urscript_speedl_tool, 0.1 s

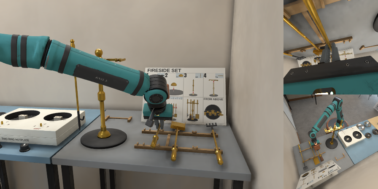R 68 360 953, 11 82 56, -98 0 19, 7. Base. Camera 425, 0 23 97, 100 2 0

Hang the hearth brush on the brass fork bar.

speedl(in_tool([-0.006, 0.006, -0.018, 0.00, 0.00, 0.06]), a=5)
rq_move(255)
set_base([0.000, 0.000, 0.00])
